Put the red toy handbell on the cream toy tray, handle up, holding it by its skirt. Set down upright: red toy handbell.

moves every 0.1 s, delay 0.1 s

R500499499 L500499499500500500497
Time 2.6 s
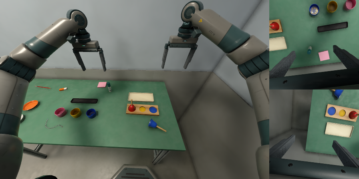C544 R560571372500600500400500504128e613538315 L431578376500600500400500504128e379546319

L508501495e502497501
L519505489500500500494e502489500
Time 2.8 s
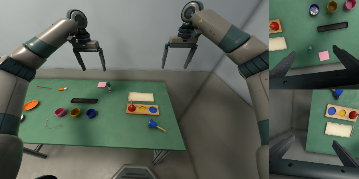C544 R560571372500600500400500504128e613538315 L431578376500600500400500504125e378546319

L534509480e504483501
R501499498 L547513473500500500495e506477501
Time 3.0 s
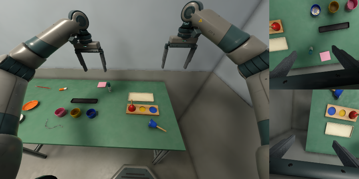C544 R560571372500600500400500504128e613538315 L434579374500600500400500504119e379544319

L557516467e511471503
L562518465500500500494e519475508
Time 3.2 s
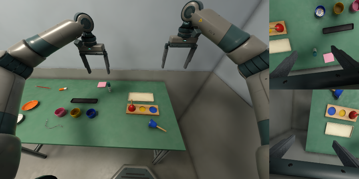C544 R560571372500600500400500504128e613538315 L442581370500600500400500504114e379541319

L563519464e524485512
L563519464500500499494e529496516
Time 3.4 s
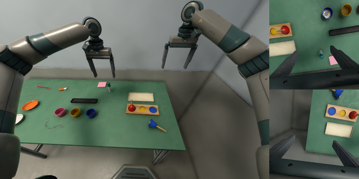C544 R560571372500600500400500504128e613538316 L454585363499600500400499504108e383535321

L563520464
L563521464500500499494
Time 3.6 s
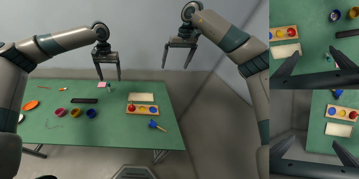C544 R560571372500600500400500504128e613538315 L464588358499600501400499504102e388534323

L561524464
L560527465499500499496
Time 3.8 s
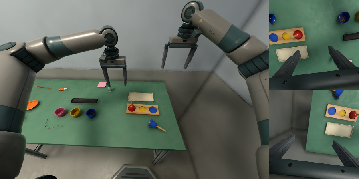C544 R560571372500600500400500504128e613538315 L474592352499600501400499504096e395536327

L554532469
L546537474
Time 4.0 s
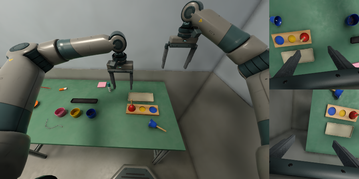C544 R560571372500600500400500504128e612538315 L481596348499600500400499504092e398537328

R499499499 L533537481
L519534487
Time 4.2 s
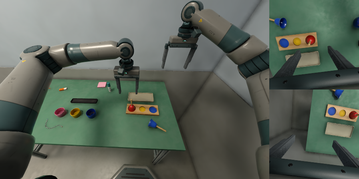C544 R560571372500600500400500504128e612538315 L490603344499600500400500504092e406541332

L509524493e507512503
L503513496501500500497e502505501
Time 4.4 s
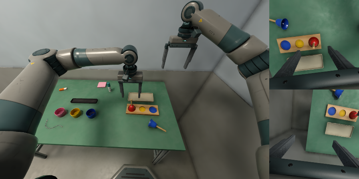C544 R560571372500600500400500504128e612538315 L492608342500600500400500504092e408544333

L500505498501500500497e500501500
L500500499500500500497e499501500
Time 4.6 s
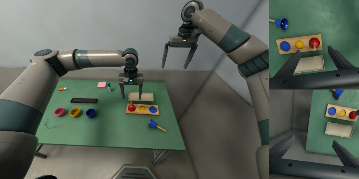C544 R560571372500600500400500504128e612538315 L493609342500600500400500504092e409543333

Le499502500
hold
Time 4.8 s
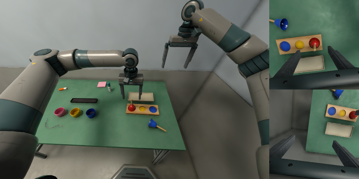C544 R560570372500600500400500504128e612538316 L493609342500600500400500504092e408543333

hold
L499499499
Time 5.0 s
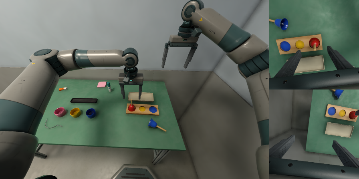C544 R560570372500600500400500504128e612538315 L493609342500600500400500504089e408543333

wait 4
L499499498
hold
hold
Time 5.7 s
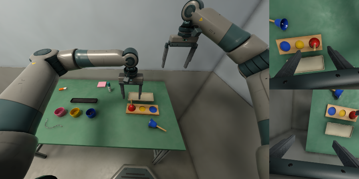C544 R560570372500600500400500504128e612537315 L492609342500600500400500504089e408543333

hold
L499500499
L499508499
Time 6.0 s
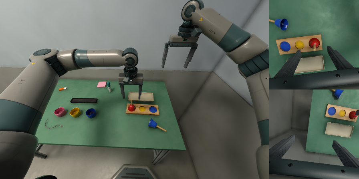C544 R560570372500600500400500504128e612538316 L492609342500600500400500504089e408543333

L499519499501500500497
L499532499
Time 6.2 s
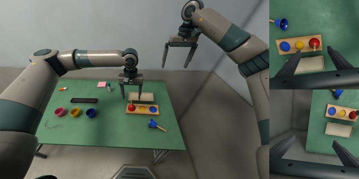C544 R560570372500600500400500504128e612538316 L492611342500600500400500504086e408545333

L499541499501501499494
L499546499
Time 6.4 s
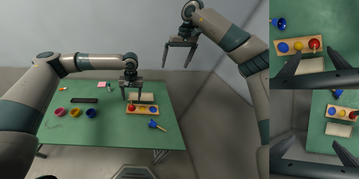C544 R560570372500600500400500504128e612538316 L492615342500600500400500504080e408546333

L499545499500500499497
L499539499500500500500
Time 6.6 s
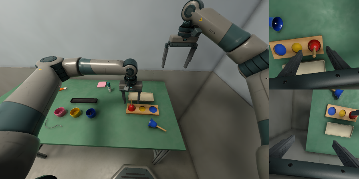C544 R560570372500600500400500504128e612537315 L492625342500600500400500505077e408554333

L499532499
L500521499
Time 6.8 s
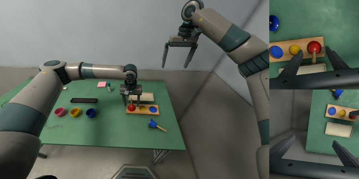C544 R560570372500600500400500504128e612537315 L492631342500600500400500505077e408557333

L500513499
hold
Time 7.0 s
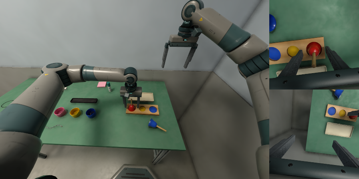C544 R560570372500600500400500504128e612538315 L492634342500600500400500505077e408559333

hold
hold
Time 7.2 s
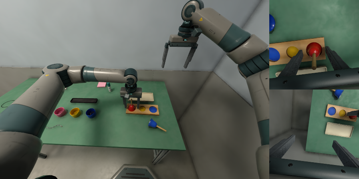C544 R560570372500600500400500504128e612538315 L492634342500600500400500505077e408560333

L499499499500500500460
L499499499500500500460
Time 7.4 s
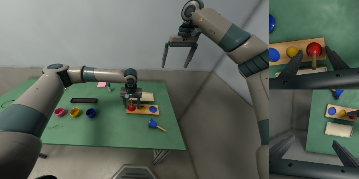C544 R560570372500600500400500504128e612538315 L492634342500600500400500505077e408560333

L499499499500500500460
L500499499500500500460
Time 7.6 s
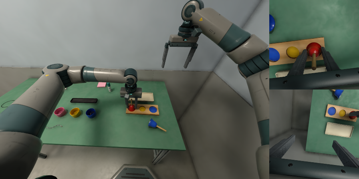C544 R560570372500600500400500504128e612538316 L492634342500600500400500505040e408560333

L500499499500500500490
L500499499501500500490
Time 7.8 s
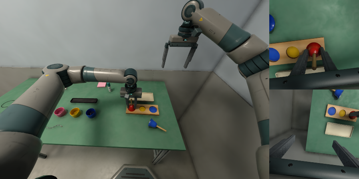C544 R560570372500600500400500504128e612537315 L492634342500600500400500505040e408560333

L499498499501500500490
L499492499
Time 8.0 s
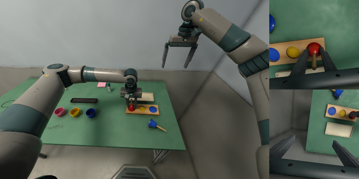C544 R560570372500600500400500504128e612537315 L492634342500600501400500505040e408560333

L499485499
L500477499
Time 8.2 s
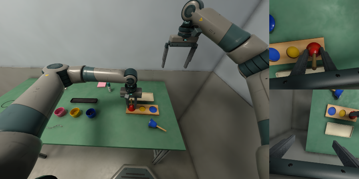C544 R560570372500600500400500504128e612537315 L492633342500600501400500505040e408559333

L500474499e501482501
L500479499
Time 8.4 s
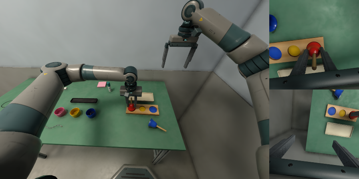C544 R560570372500600500400500504128e612537315 L492630342500600501400500505040e408558333

hold
hold
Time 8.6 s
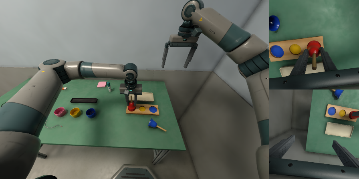C544 R560570372500600500400500504128e612537316 L492626342500600501400500505040e408554333

hold
hold
L505497509
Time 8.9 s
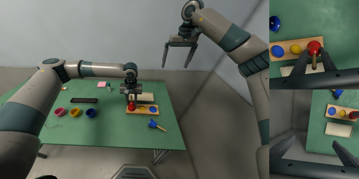C544 R560570372500600500400500504128e612537315 L492626342500600501400500505040e408553333

L511495519
L520494533
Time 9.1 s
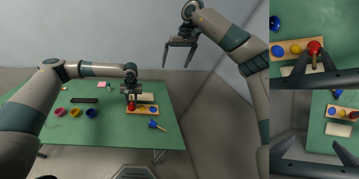C544 R560570372500600500400500504128e612537316 L493626343500600501400500505040e410553333

L526495542
L530496550500500499500
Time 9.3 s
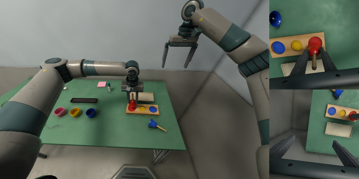C544 R560570372500600500400500504128e612537316 L495625347500600500400500505040e411553334

L532499553
L531507551
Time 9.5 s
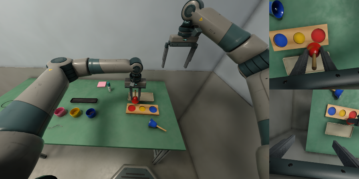C544 R560570372500600500400500504128e612537315 L501624357500600499400500505040e421553336

L527516545e544511505
L519524532e534513503
